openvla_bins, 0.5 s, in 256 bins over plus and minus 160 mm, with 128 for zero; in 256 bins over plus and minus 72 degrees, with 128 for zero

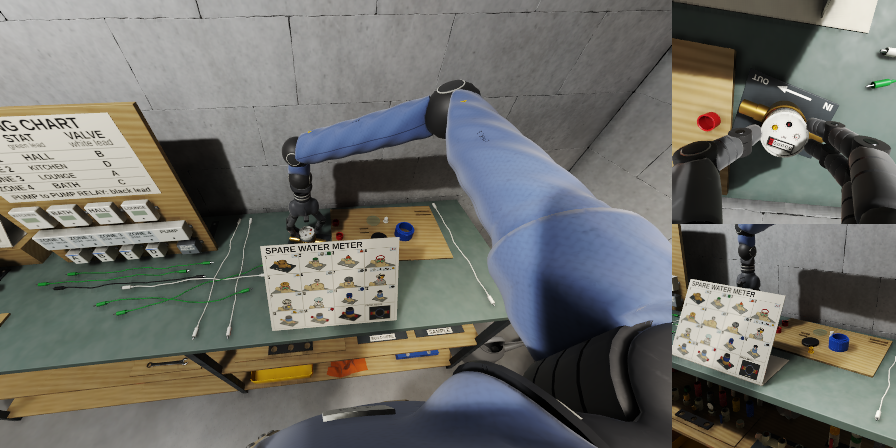R -120 28 991, 0 69 73, -99 11 -11, 56, tips 0 -40 177, 15 38 178, -15 38 178. Base. Head -16 46. Camera 828, 0 -69 -72

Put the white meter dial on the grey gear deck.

128 128 128 128 128 128 111 128 116 130 128 137 129 128 138 129 128 128 128 128 128
